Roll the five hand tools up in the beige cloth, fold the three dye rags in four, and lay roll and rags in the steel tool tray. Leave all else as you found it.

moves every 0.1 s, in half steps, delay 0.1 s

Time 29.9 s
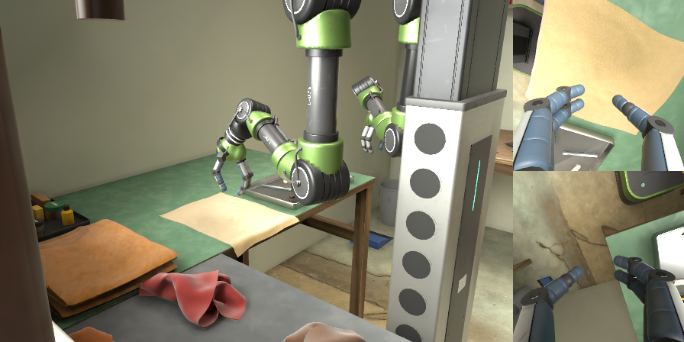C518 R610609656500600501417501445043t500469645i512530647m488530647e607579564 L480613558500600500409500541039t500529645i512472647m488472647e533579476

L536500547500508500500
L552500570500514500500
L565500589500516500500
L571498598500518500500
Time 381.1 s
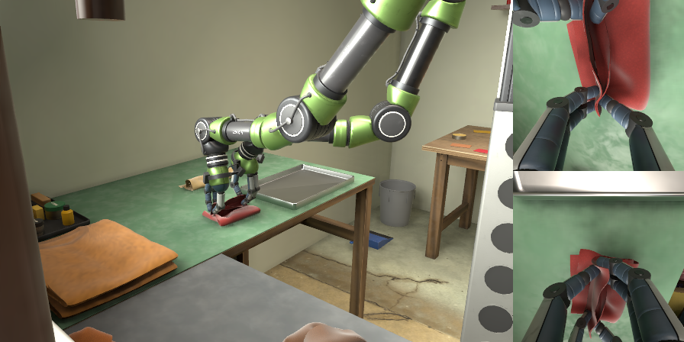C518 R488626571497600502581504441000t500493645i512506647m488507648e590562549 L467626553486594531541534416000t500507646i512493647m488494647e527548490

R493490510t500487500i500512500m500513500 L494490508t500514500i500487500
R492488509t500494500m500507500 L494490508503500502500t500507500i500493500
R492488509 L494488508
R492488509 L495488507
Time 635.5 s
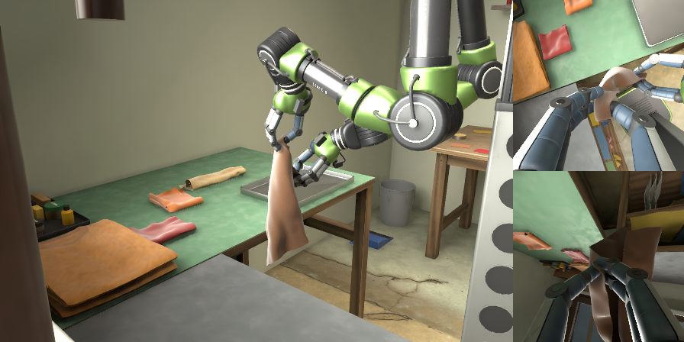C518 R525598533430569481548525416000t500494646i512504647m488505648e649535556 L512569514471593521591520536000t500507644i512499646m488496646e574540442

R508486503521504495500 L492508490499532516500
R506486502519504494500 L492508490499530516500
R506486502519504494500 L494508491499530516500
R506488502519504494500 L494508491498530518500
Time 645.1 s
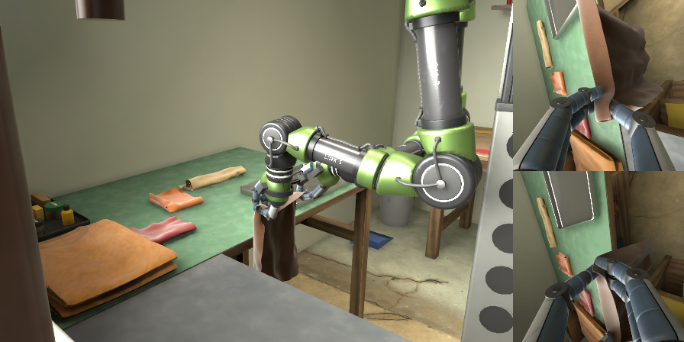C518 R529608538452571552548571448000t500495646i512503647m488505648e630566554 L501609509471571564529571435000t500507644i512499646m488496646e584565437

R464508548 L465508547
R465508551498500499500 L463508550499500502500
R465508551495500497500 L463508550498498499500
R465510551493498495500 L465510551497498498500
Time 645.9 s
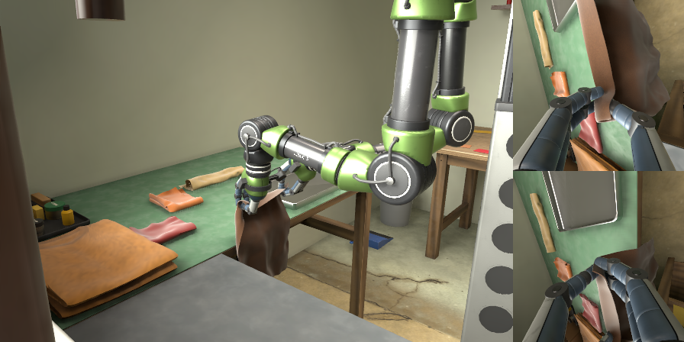C518 R517612555455576548552565445000t500495646i512503647m488505648e630566550 L489612526471573562530568433000t500507644i512499646m488496646e567567448

R467512552491496492500 L467512552493496495500
R465510551491496492500 L466512549493496495500
R463512550490496490500 L464512548493496495500
R462512549489496488500 L463512547492494497500
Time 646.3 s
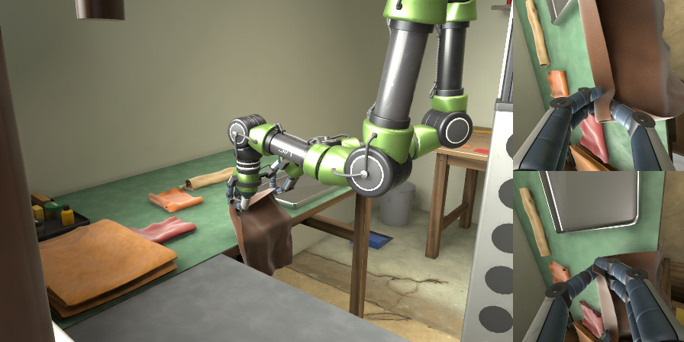C518 R511614563459580543557559443000t500495646i512503647m488505648e628567547 L483615534472576558534565431000t500507644i512499646m488496646e558567456

R460514548489496488500 L461512546492494497500
R458512547489496488500 L459512545491494496500
R459512545488496489500 L458514544491494496500
R459512545486496488500 L458514544491494496500
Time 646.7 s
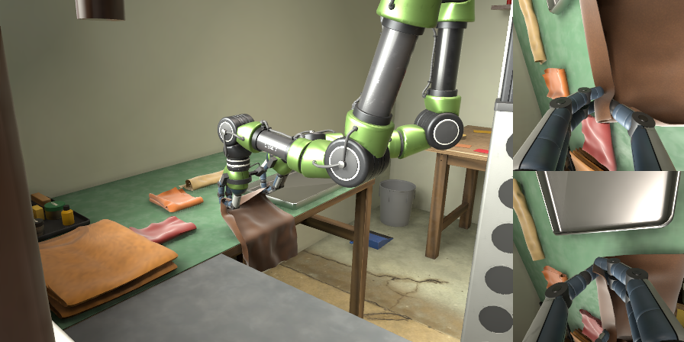C518 R504617571464586536562551441000t500495646i512503647m488505648e622567546 L476617542472580553537561430000t500507644i512499646m488496646e550564464

R458512547486496488500 L458514544491494496500
R459512545489496488500 L461512543491496496500
R462510542491498489500 L463510540491496496500
R470508533491498492500 L470508533
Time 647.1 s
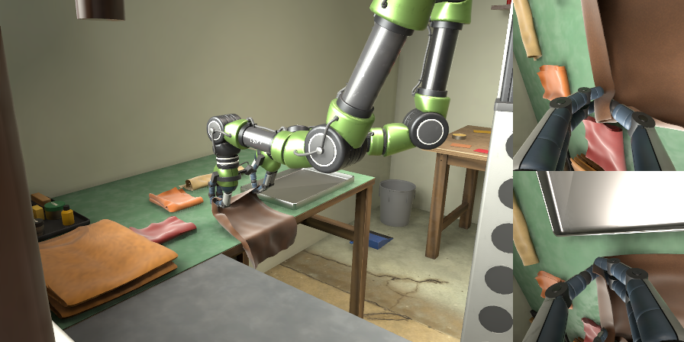C518 R497620579469591529567542439000t500495646i512503647m488505648e613567546 L469620550472583548541556428000t500507644i512499646m488496646e541560474

R479504524493498493500 L480504522497496498500
L489502512498498499500
hold
hold
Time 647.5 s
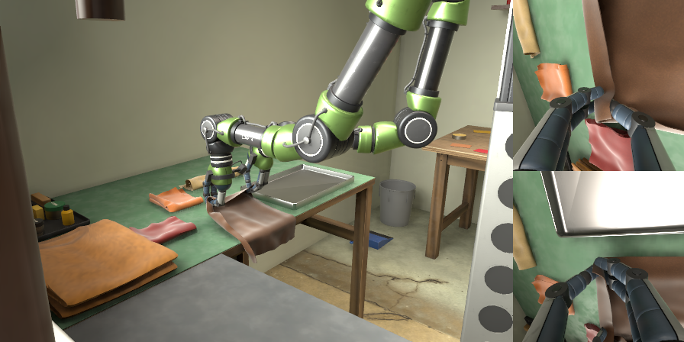C518 R494621582473593525569537438000t500495646i512503647m488505648e607566547 L466621553473585546543553427000t500507644i512499646m488496646e535556480

hold
hold
hold
hold
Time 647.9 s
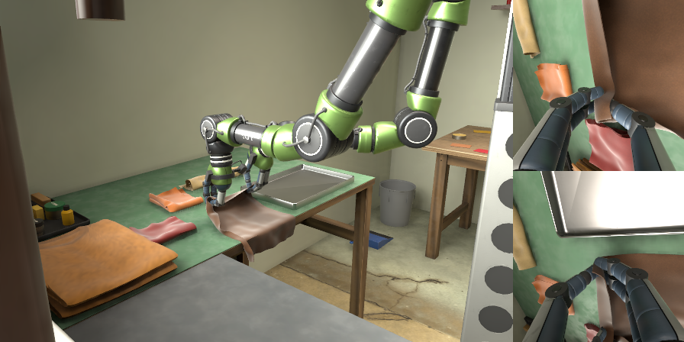C518 R494621582473593525569537438000t500495646i512503647m488505648e607566547 L466621554473585546543553427000t500507644i512499646m488496646e535556480

hold
hold
hold
hold
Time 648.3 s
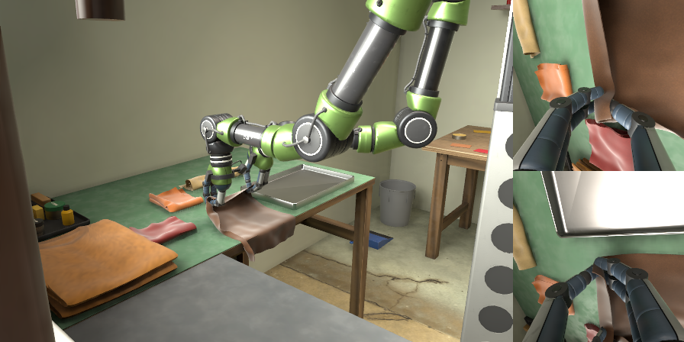C518 R494621583473593525569537438000t500495646i512503647m488505648e607566547 L466621554473585546543553427000t500507644i512499646m488496646e535556480

hold
hold
hold
hold
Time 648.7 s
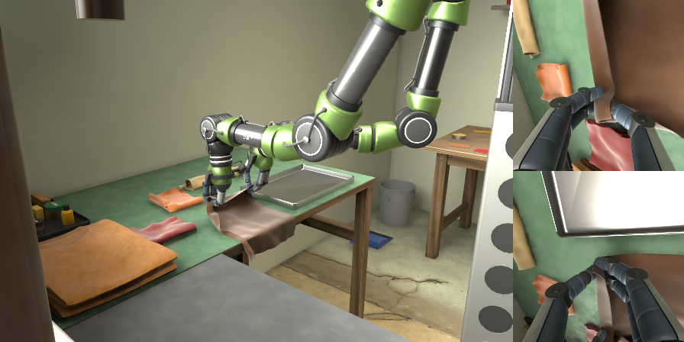C518 R494621583473593525569537438000t500495646i512503647m488505648e607566547 L466621554473585546543553427000t500507644i512499646m488496646e535556480

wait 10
R498502503498500499500 L499500502498498499500
R494504505495500497500 L495504504497496498500
R487508513493500493500 L489508512493494495500
R483512518489500488500 L483514518492492494500
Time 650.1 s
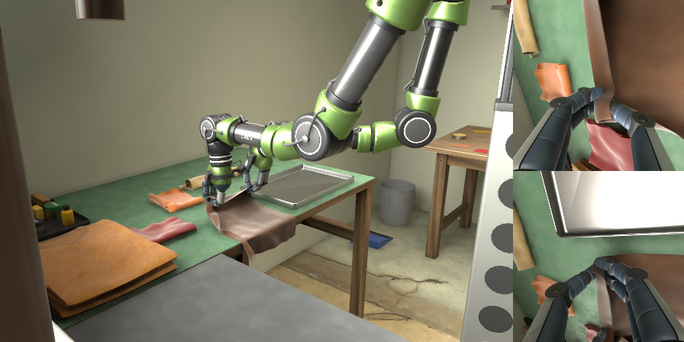C518 R493621583473593524569536437000t500495646i512503647m488505648e606566547 L465621554473585545544553427000t500507644i512499646m488496646e534555481

R478516521487500484500 L478516521490490493500
R476518525485500483500 L477518523488488492500
R476518525484500484500 L477518523488488492500
R477516523486500485500 L479516520490488493500
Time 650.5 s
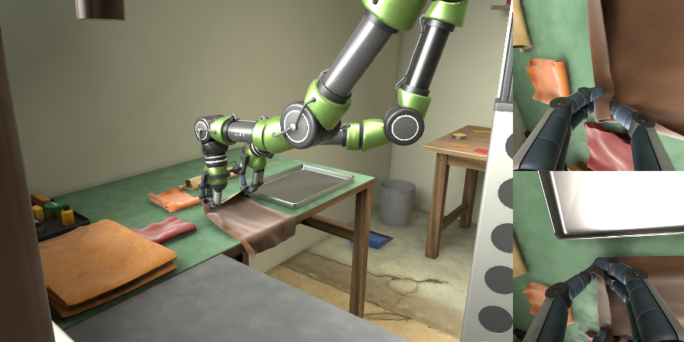C518 R490624586481597518572526435000t500495646i512503647m488505648e598564549 L462624557474588539550547427000t500507644i512499646m488496646e528549488

R482514519487500487500 L484512516492490494500
R488508514 L489506509493494495500
R495504507496500495500i500486493
R499500502
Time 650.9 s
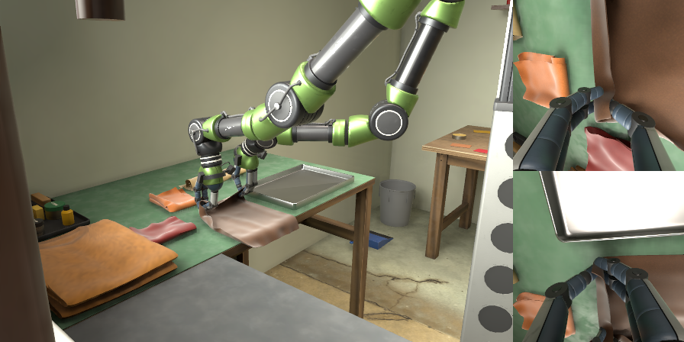C518 R486627590489599510573515433000t500495646i512503647m488505648e590562552 L459627560475591533555541428000t500507644i512498646m488496646e520540496

hold
hold
L501498498
hold
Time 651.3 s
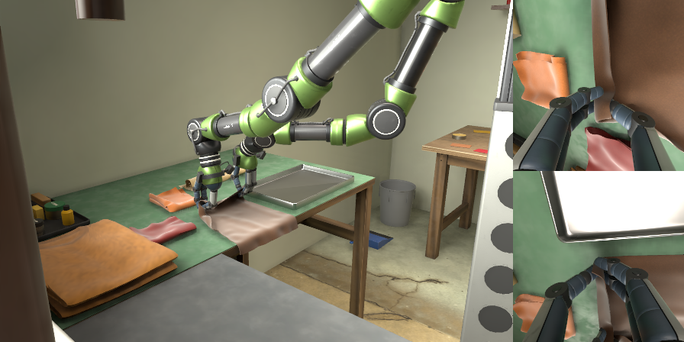C518 R486627590489599510573514433000t500495646i512503647m488505648e589561553 L458627561475591532556540428000t500507644i512498646m488496646e519538497

hold
hold
hold
hold
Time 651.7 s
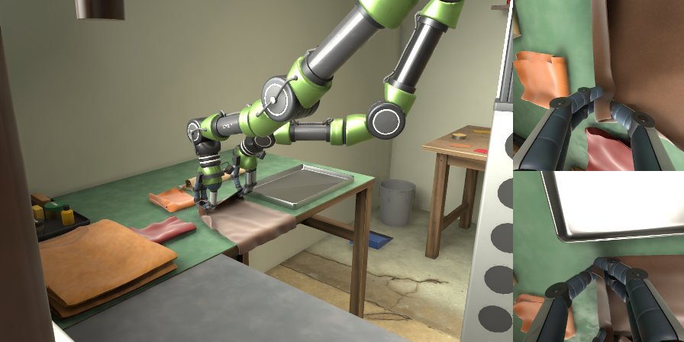C518 R486627590489599510573514433000t500495646i512503647m488505648e588561553 L458627561475592532556540428000t500507644i512498646m488496646e519538498

hold
hold
hold
hold
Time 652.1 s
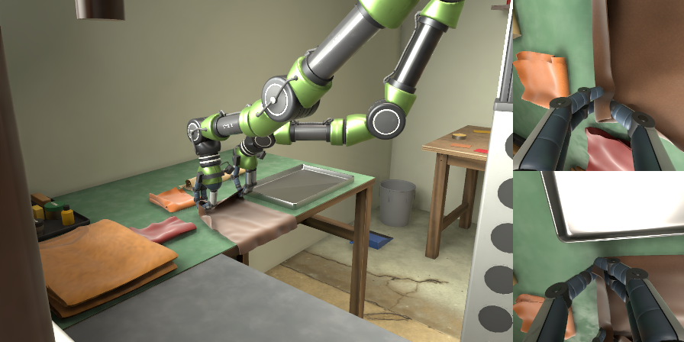C518 R486627590489599510573514433000t500495646i512503647m488505648e589561553 L458627561475591532556540428000t500507644i512498646m488496646e519538498

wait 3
L501496498503500502500t500486492i500510494m500512493
L500494500504500505500t500498497i500497498m500499498
L502494501505500506500t500516501i500481501m500484500
L502492501505500506500t500520502i500474501m500478501
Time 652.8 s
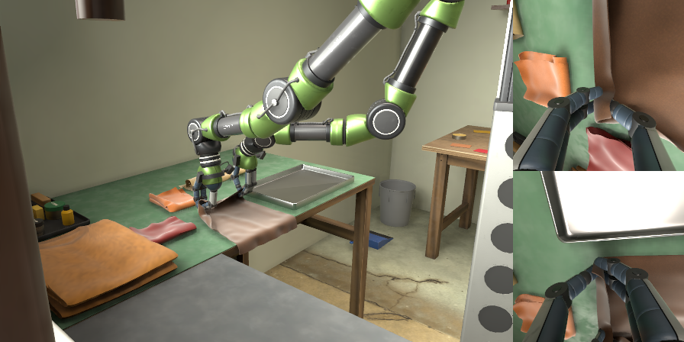C518 R486627590489599510573514433000t500495646i512503647m488505648e589561553 L458627561474591533555542428000t500507643i512496645m488495646e520539497

L501492503507500505500t500526502i500473501m500477501
L501492503507500505500t500515501i500484500m500484500
L501494503507500505500i500493500
L501494503508498506500t500501500i500499500
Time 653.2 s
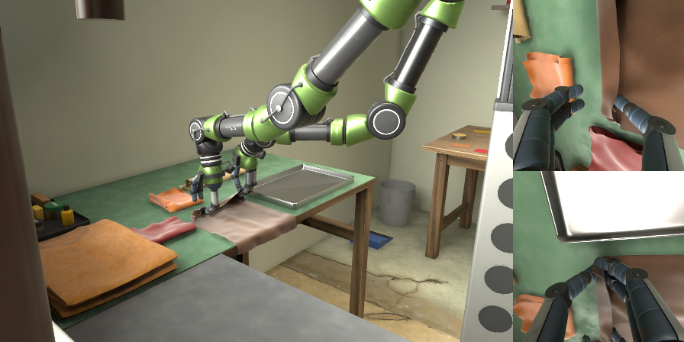C518 R486627590489599510573514433000t500495646i512503647m488505648e589561553 L458626562472589536554546430044t500532645i512469647m488471646e522542495

L501494503508498506500m500499500
L501494503507500505500
L499492502505500506500
L499492502505500506500
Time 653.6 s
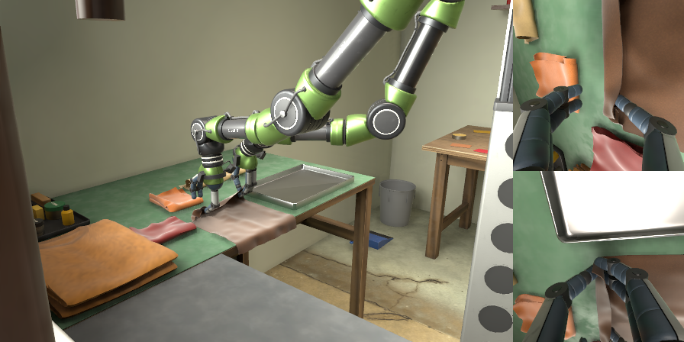C518 R486627590489599510573514433000t500495646i512503647m488505648e589561553 L457625563469586540553550432046t500532645i512469647m488469646e524545493

hold
L502496501503500502500
hold
hold
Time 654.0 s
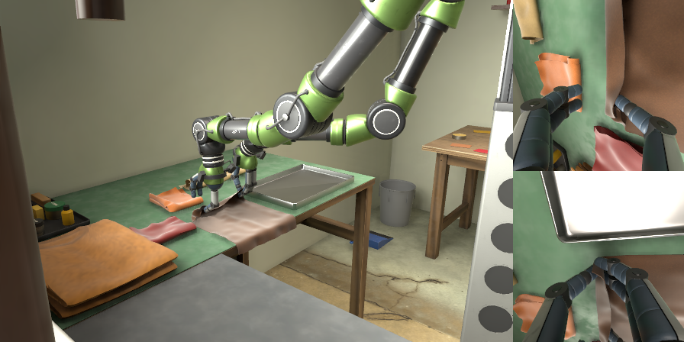C518 R486627590489599510573514433000t500495646i512503647m488505648e589561553 L457624563467585542552553433046t500532645i512469647m488469646e525546491

hold
L501498498
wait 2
L499500497502498501500
L498500496503496502500
L496504492505492506500
L494506491509490508500
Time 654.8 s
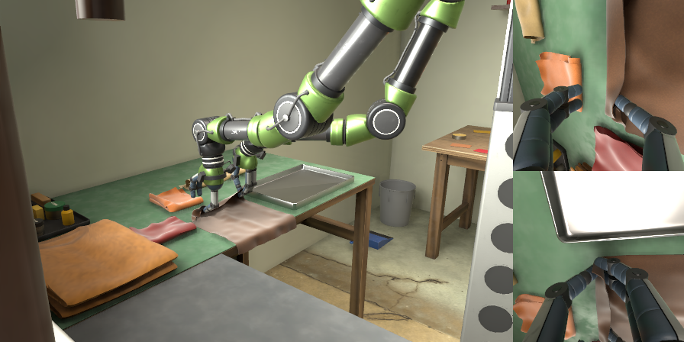C518 R486627590489599510573514433000t500495646i512503647m488505648e589561553 L457625563466584542552554434046t500532645i512469647m488469646e525546491

L492508487509486511500
L486506488512486511500
L482504490512486511500
L476502493512486511500
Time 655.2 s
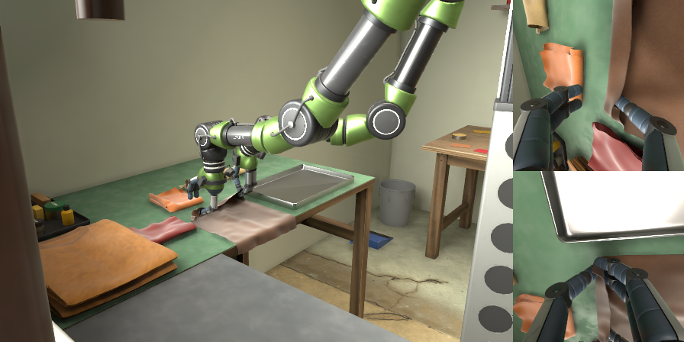C518 R486627590489599510573514433000t500495646i512503647m488505648e589561553 L455626561458580544554561441046t500532645i512469647m488469646e528549488

L472498495511486512500
L472498495511486512500
L473498494509486511500
L473498494510486510500
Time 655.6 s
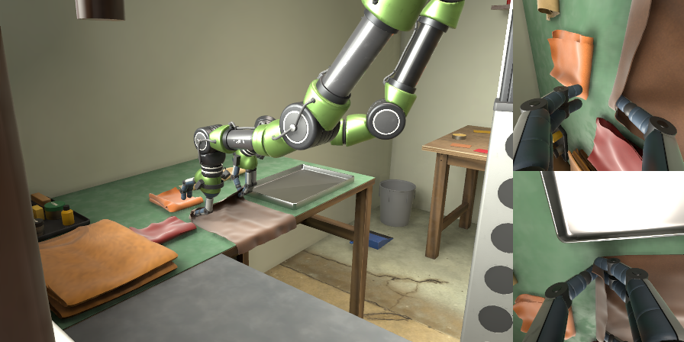C518 R486627590489599510573514433000t500495646i512503647m488505648e589561553 L450626561450574545554568450046t500532645i512469647m488469646e528551486

L472498495507490507500
L470498498505494506500
L468496500
L470498501
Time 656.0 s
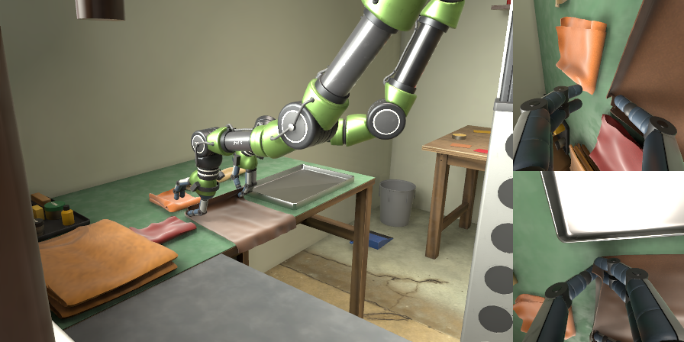C518 R486627590489599510573514433000t500495646i512503647m488505648e589561553 L444626560444570545554572456046t500532645i512469647m488469646e527550486

L470496501
L472498502
L477498501
L484498501
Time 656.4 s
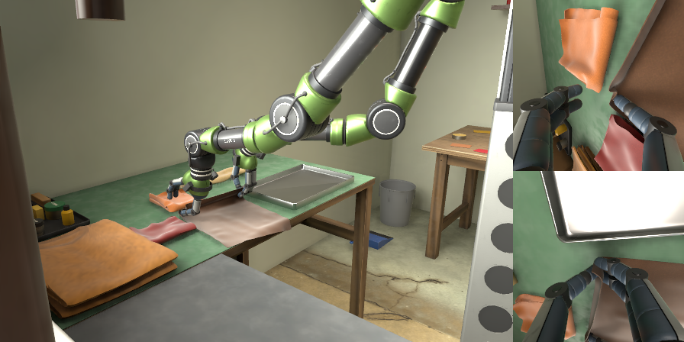C518 R486627590489599510573514433000t500495646i512503647m488505648e588561553 L439626561444569545553572456045t500532645i512469647m488469646e523547488

L493498500
L498498499
hold
hold
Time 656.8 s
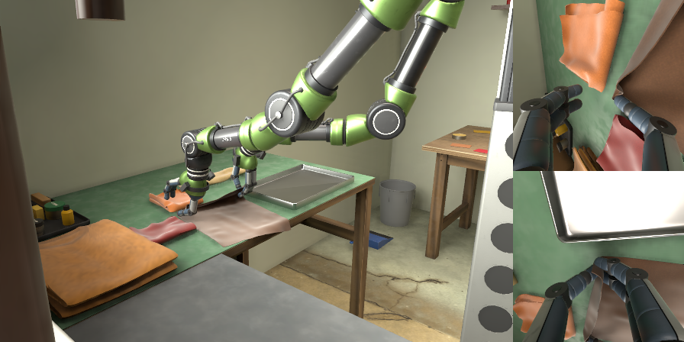C518 R486627590489599510573514433000t500495646i512503647m488505648e589561553 L438626561444569545553572456045t500532645i512469647m488469646e521544489

hold
hold
hold
L503496499
hold
hold
L504498498
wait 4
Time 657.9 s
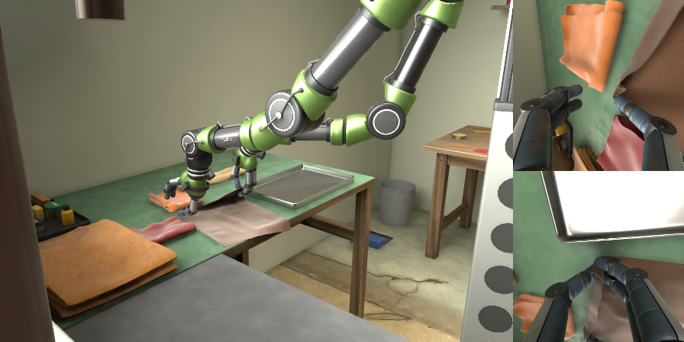C518 R486627590489599510573514433000t500495646i512503647m488505648e589561553 L438626561444569545553572456045t500532645i512469647m488469646e521545489

L502486497
L506474492501500498500
L519464476499504497500
L535462456498510496500
L552468439496516495500
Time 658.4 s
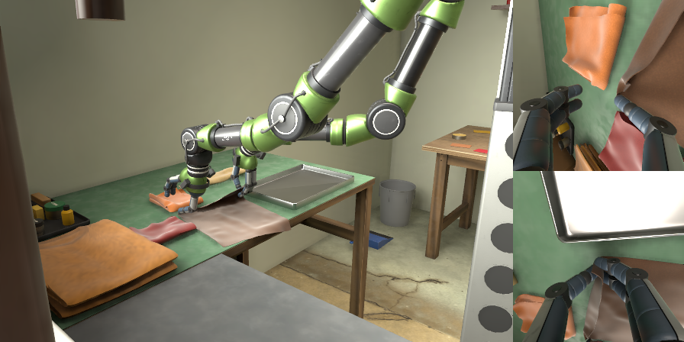C518 R486627590489599510573514433000t500495646i512503647m488505648e589561553 L439623560445570546554572456045t500532645i512469647m488469646e523547487

L564476425495520494500
L571484418493522495500
L573490415492524494500
L576498418492524494500
